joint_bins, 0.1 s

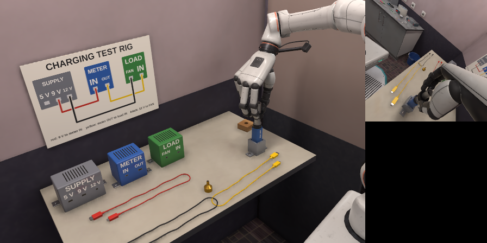R joints 22 8 97 -2 110 -152, 498 -56 166, 0 0 -100, 0 100 0, 29, tips 21 41 176, 34 91 178, 9 92 177, -14 61 80, -31 59 72. Torso joints 364. Camera -73 775 689, 66 -57 -48, -68 -73 -8

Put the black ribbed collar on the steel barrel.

128 129 132 130 123 128 27 128 128 128 128 128 128 128 128 128 128 128 128 128 128 128 128
